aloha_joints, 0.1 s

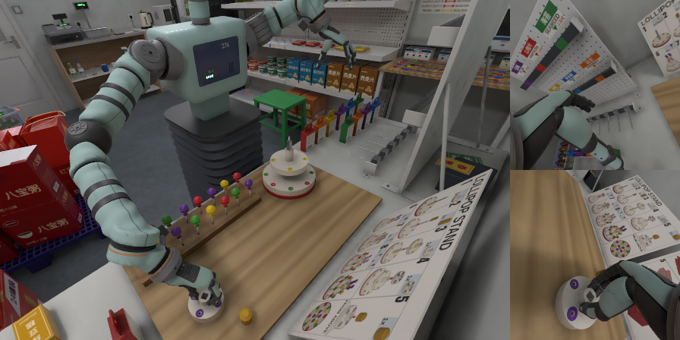R joints 43 63 -49 57 123 -51 -46, 556 -456 50, 6 -7 -100, 78 63 0, 19, tips 13 21 104, 18 53 105, 3 51 105. L joints 111 74 -84 130 117 -115 147, 421 200 357, 0 0 -100, -87 -50 0, 81, tips 13 10 103, 18 -89 104, 3 -90 105. Torso joints 295. Base. Camera 838 -525 577, -60 52 -61, 69 72 -7
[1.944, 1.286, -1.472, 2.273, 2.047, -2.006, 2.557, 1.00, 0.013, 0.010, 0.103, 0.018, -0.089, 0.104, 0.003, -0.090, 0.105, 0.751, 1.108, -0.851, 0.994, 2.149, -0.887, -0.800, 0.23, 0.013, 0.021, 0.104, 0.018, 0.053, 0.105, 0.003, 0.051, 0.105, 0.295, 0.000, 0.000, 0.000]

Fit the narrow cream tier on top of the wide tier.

[1.944, 1.287, -1.472, 2.275, 2.048, -2.006, 2.558, 1.00, 0.013, 0.010, 0.103, 0.018, -0.089, 0.104, 0.003, -0.090, 0.105, 0.753, 1.175, -0.887, 1.141, 2.085, -0.836, -0.666, 0.05, 0.015, 0.041, 0.098, 0.017, 0.040, 0.101, 0.004, 0.046, 0.103, 0.295, 0.000, 0.000, 0.000]
